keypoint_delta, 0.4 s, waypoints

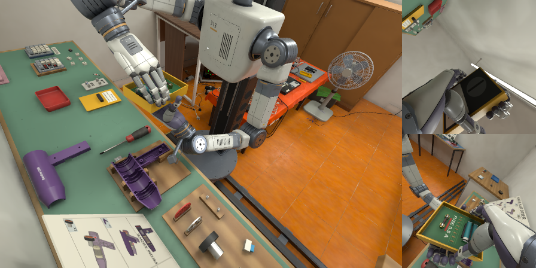R -92 316 444, 12 99 10, 78 -3 -62, 96, tips 15 -11 123, 20 105 125, 3 105 125, -13 106 121, -28 99 105. L -77 332 460, -14 -99 1, 88 -13 -46, 96, tips 15 25 116, 21 -117 117, 4 -118 118, -12 -119 115, -28 -116 94. Base. Camera 1399, 11 73 68, 99 -14 0

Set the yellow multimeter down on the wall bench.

R500492501509500491491500505t499559498i499468504m501480500r501488503l500500500 L501499500500500499500500500t500499500i500500500m500500500r500501500l500500500 B500500500
